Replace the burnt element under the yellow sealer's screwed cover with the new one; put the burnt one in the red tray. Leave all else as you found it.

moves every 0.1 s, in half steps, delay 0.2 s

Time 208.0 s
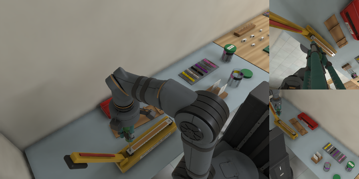C548 R488674346500600500444500583031e533588310

R501502503498614499500
R502502501498614499500
R504502502500616500500
R503502499500616500500
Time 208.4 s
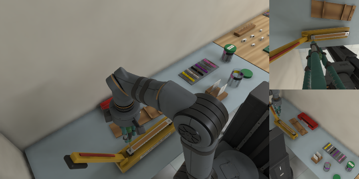C548 R488674346500600500533500595031e532588309

R503502499500616500500
R503502499499614497500
R503502499498616499500
R503502499500612500500
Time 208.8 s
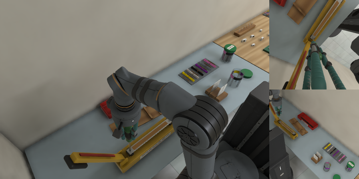C548 R489674346499600500593501536031e532589307

R503504499501584498500
R500500500500468500500
hold
hold
